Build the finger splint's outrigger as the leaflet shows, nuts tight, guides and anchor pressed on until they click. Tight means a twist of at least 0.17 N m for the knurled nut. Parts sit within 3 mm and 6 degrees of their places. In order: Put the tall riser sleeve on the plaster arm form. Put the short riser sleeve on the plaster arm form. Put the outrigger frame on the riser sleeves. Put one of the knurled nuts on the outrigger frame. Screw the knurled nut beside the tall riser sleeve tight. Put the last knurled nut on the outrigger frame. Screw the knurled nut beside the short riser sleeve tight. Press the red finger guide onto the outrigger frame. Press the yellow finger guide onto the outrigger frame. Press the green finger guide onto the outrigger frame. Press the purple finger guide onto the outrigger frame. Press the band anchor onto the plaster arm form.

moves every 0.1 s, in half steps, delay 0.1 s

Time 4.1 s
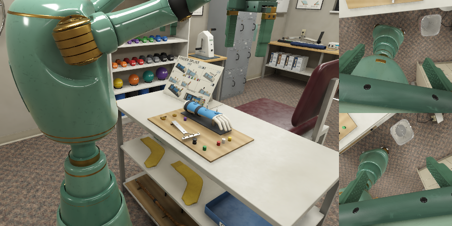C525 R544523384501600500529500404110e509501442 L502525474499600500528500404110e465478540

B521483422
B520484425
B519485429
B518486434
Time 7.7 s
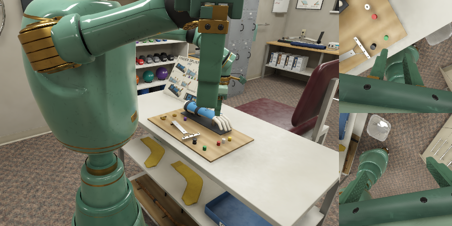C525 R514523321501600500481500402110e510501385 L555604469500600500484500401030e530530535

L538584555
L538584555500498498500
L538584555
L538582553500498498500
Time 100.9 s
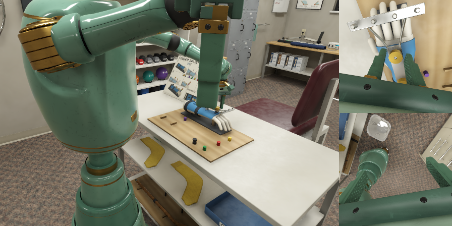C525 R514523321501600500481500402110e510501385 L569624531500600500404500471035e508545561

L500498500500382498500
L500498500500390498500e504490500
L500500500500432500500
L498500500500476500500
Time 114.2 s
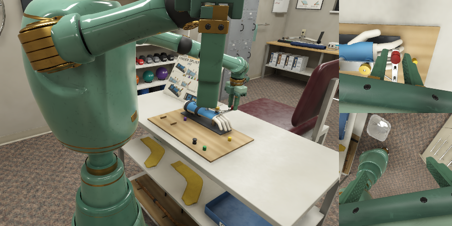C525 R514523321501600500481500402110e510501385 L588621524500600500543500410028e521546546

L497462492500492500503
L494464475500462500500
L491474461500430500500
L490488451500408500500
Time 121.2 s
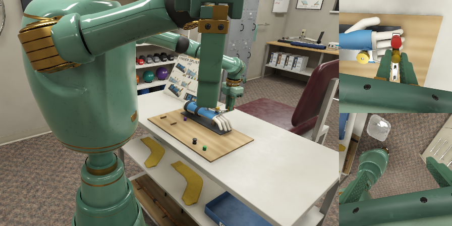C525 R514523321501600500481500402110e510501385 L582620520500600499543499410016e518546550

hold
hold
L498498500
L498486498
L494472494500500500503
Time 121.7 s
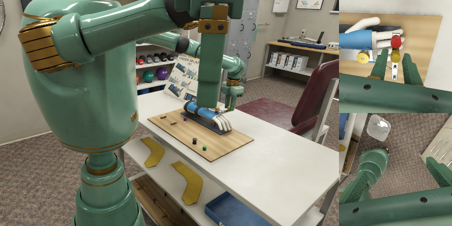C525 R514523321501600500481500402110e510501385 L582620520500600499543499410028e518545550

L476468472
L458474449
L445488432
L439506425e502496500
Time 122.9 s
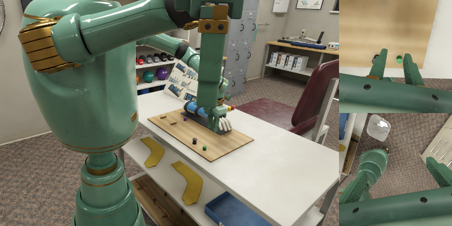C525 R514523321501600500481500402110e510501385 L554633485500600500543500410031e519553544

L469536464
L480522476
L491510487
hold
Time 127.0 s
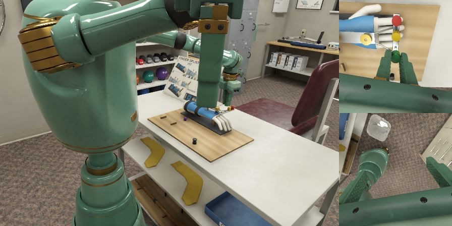C525 R514523321501600500481500402110e510501385 L576613516500600500543500410016e516541554

L498526500
L500520500
L500516500
L498516500
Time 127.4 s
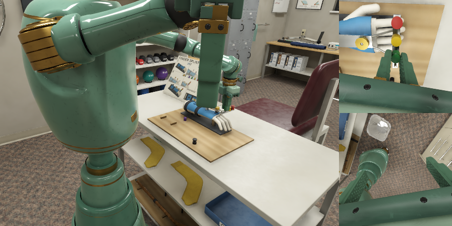C525 R514523321501600500481500402110e510501385 L576619516500600500543500410016e516544553

L498518500
L500514500
L498520500
hold
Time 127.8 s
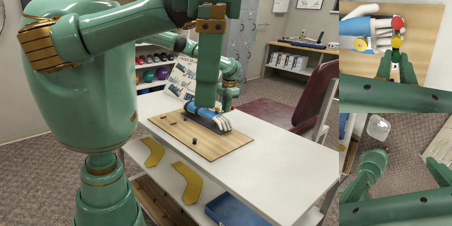C525 R513523321501600500481500402110e510501385 L576620516501600500543499410016e516545553

hold
L498510500500500502500
L498506500
L498500500
L498496500
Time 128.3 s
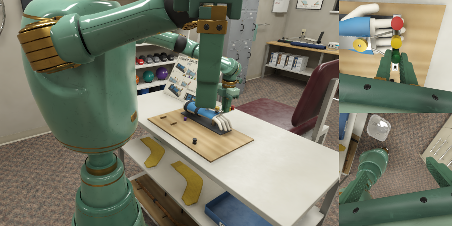C525 R514523321501600500481500402110e510501385 L576621516501600500543500410016e516545553

hold
hold
L500496500500500502512
hold
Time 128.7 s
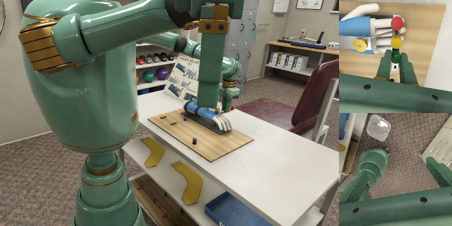C525 R514523321501600500481500402110e510501385 L576621516501600500543500410016e516545553

hold
hold
L498496500
L498482500
L494466504500498498503
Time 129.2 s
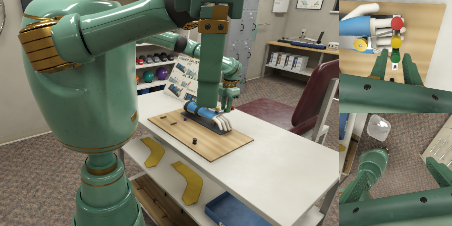C525 R514523321501600500481500402110e510501385 L576620516500600500543500410028e516545552

L477450516
L455446533500496500500
L434466549
L419494560500496502500
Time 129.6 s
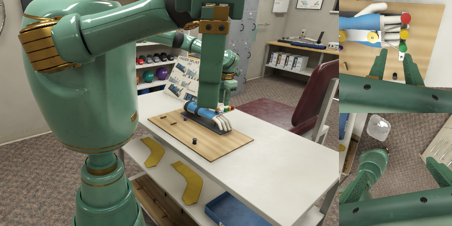C525 R514523321501600500481500402110e510501385 L571611519501600500544500410031e512540559

L417528562500494502500
L424556556500494502500
L428570553500494502500
L430570551
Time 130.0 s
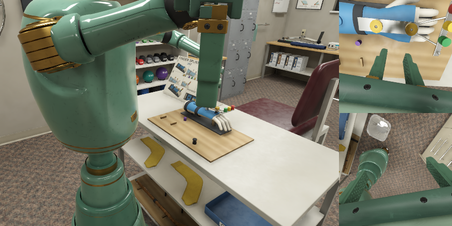C525 R514523321501600500481500402110e510501385 L555615532501600500548500412031e498537571

L432570551500496500500
L432570551500494500500
L434568547
L443560544500496500500
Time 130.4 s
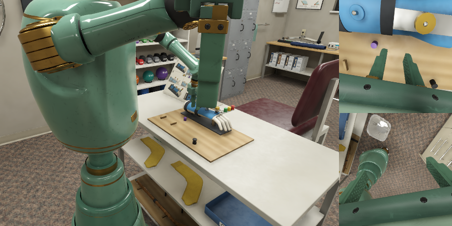C525 R514523321501600500481500402110e510501385 L540631543500600500551500414031e489536575

L458544531
L472528520
L485512511
hold
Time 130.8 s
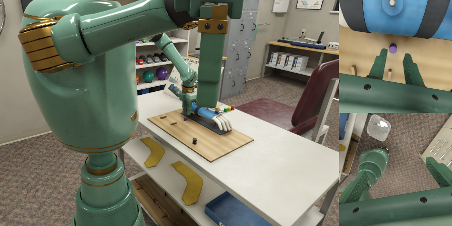C525 R514523321501600500481500402110e510501385 L531642550500600500553500415031e485536577

hold
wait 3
L500500498
hold
hold
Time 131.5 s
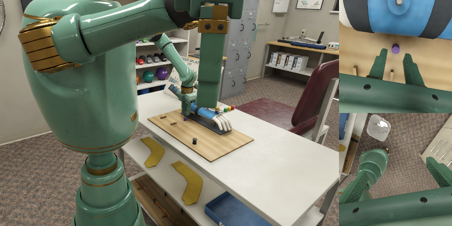C525 R514523321501600500481500402110e510501385 L530642550500600500553500415031e485536577

hold
L500510500
L498524498500498500500
L498530498
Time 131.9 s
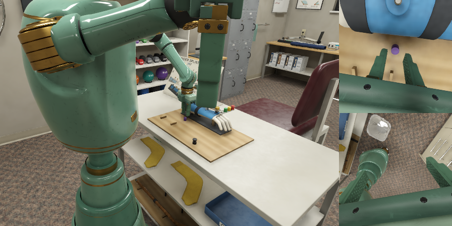C525 R514523321501600500481500402110e510501385 L530644550500600500553500415031e485537577

L498530500
L498528500e515512491
L498524500
L500512500
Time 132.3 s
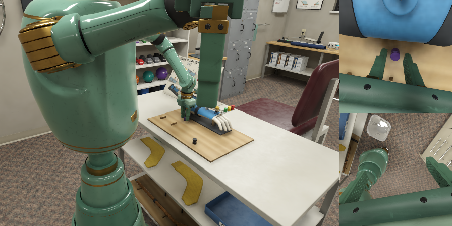C525 R514523321501600500481500402110e510501385 L530650550500600500554500416031e488541575

L498504500
hold
L500500500500500500477
hold
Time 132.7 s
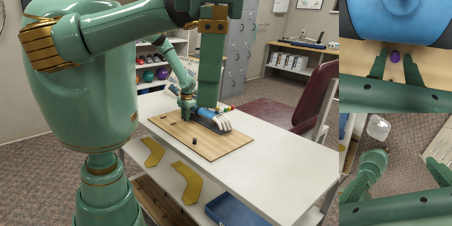C525 R514523321501600500481500402110e510501385 L530651550500600500554500416016e489541574

hold
hold
L500490500
L500476498
L511462489500502500500
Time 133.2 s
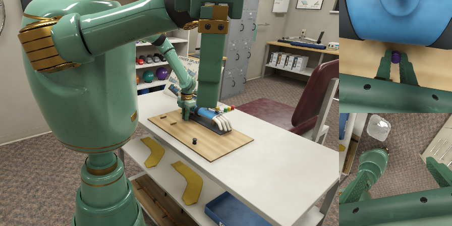C525 R514523321501600500481500402110e510501385 L530651550500600500554500416016e489541574

L528450474500504500500
L545444457500504500500
L558444446500504500500
L563446441500506500500
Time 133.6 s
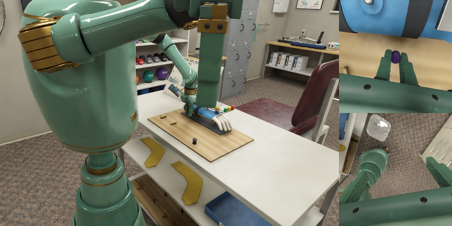C525 R514523321501600500481500402110e510501385 L537639543500600500551500414016e491539574

L563446439500506500500
L565446439500504500500
L565446439500504500500
L565446441500506500500
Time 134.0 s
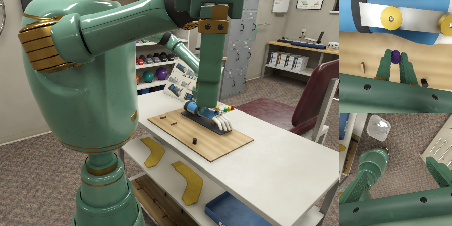C525 R514523321501600500481500402110e510501385 L550629531500600500548500412016e497540570

L563446441
L560448442500504500500e555494458
L556452446500504500500
L545460457500504500500
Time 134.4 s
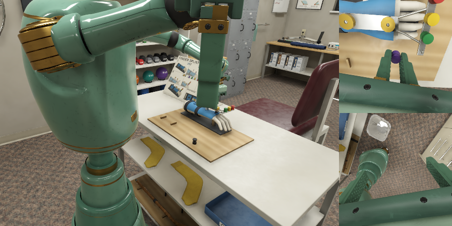C525 R514523321501600500481500402110e510501385 L563617519500600500545500411016e509541562

L530472470
L517484483500502498500
hold
hold
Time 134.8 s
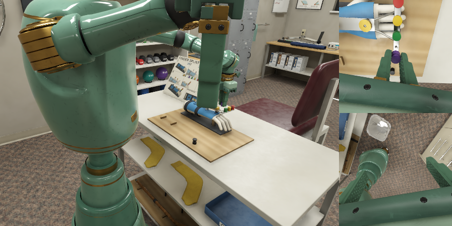C525 R514523321501600500481500402110e510501385 L571611512500600500543500410016e515539556

hold
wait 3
L498500502
hold
hold
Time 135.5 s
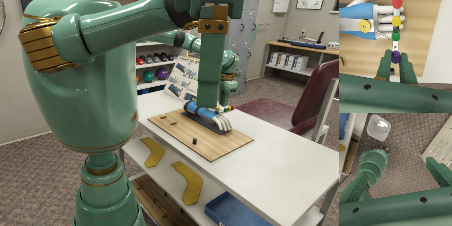C525 R514523321501600500481500402110e510501385 L571611512500600500543500410016e515540556

hold
L498514498
L498528498
L498532500
L498528502500500500500
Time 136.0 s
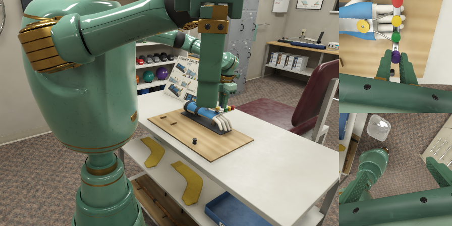C525 R514523321501600500481500402110e510501385 L571615511500600500543500410016e515542555

L498520500
L500516500
L500516500
L500516500
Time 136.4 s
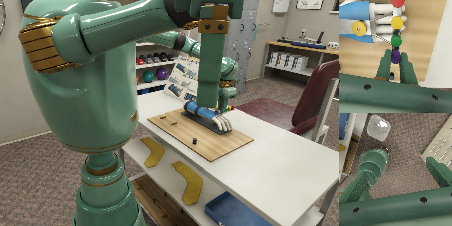C525 R514523321501600500481500402110e510501385 L571619512500600500543500410016e515543554

L498514500
L498520500
hold
hold
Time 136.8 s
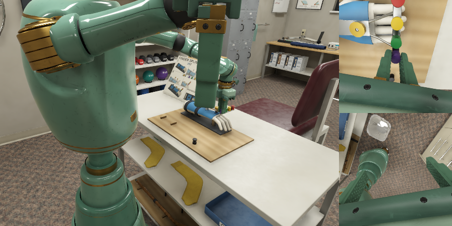C525 R513523321501600500481500402110e510501385 L571621511501600500543500410017e515544554

L498510500
L498504500
L498500500
L498496500
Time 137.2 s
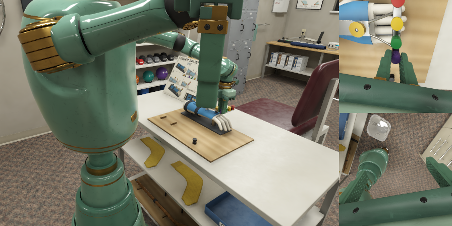C525 R514523321501600500481500402110e510501385 L571621512500600500543500410016e515544554

L498494500
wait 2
L498498500
hold
L498498500500500500500
hold
L498498500500500500512
hold
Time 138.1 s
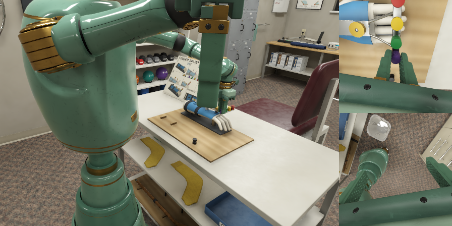C525 R514523321501600500481500402110e510501385 L571621512501600500543500410016e515544554

hold
hold
L498494500
L496478498
L485478489500502502508
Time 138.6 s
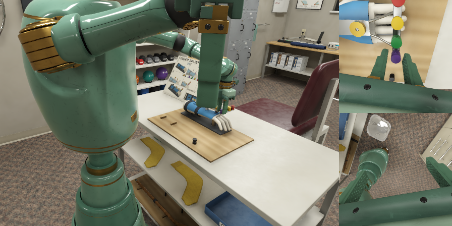C525 R514523321501600500481500402110e510501385 L570620512501600500543500410028e515544555

L460506473500504502500
L439536459500506500500
L429550453500506500500
L424554450500506500500
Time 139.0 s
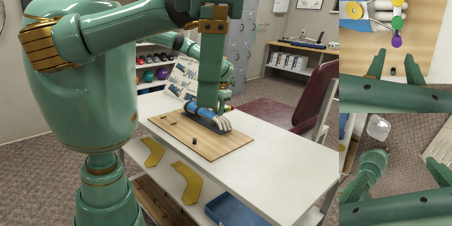C525 R514523321501600500481500402110e510501385 L563621506500600500540500408036e514544556

L424554448500506500500
L426552448500506500500
L431548453500506500500
L441542461500504500500
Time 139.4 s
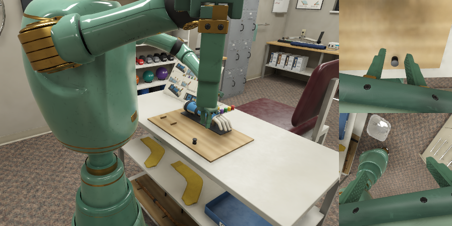C525 R514523321501600500481500402110e510501385 L546633495500600500536500407036e513551554

L458530471498504500500
L473518482
L488506493
hold
